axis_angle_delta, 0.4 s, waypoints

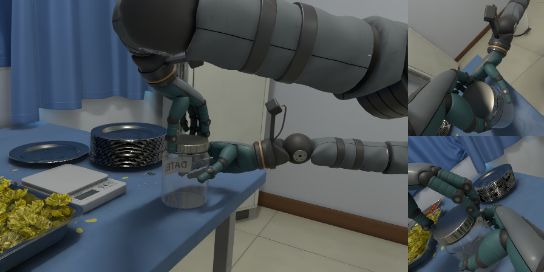R 406 336 68, -25 90 -35, 96 27 1, 88, tips 17 -4 125, 21 100 125, 4 99 125, -13 98 122, -28 96 106. L 402 348 129, 0 -1 -100, -57 82 -1, 79, tips 17 -3 125, 20 -96 126, 4 -97 126, -13 -93 122, -27 -91 108. Camera -251 512 316, 93 -28 -25, -28 -96 5

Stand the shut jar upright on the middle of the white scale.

right position: -0.2 -0.8 0.1; rotation: 0.03 0.08 1.00 1.9; gripper: 9.4; thumb: 0.0 -0.4 0.0; index: 0.0 0.2 0.0; middle: 0.0 0.4 0.0; ring: 0.0 0.5 0.0; little: 0.0 0.4 -0.1
left position: -0.2 0.0 0.0; rotation: -0.02 0.02 -1.00 1.6; gripper: 6.3; thumb: -0.7 -3.7 -0.5; index: 0.2 2.4 0.1; middle: 0.2 1.1 0.0; ring: 0.0 0.6 0.0; little: -0.1 -0.3 -0.2
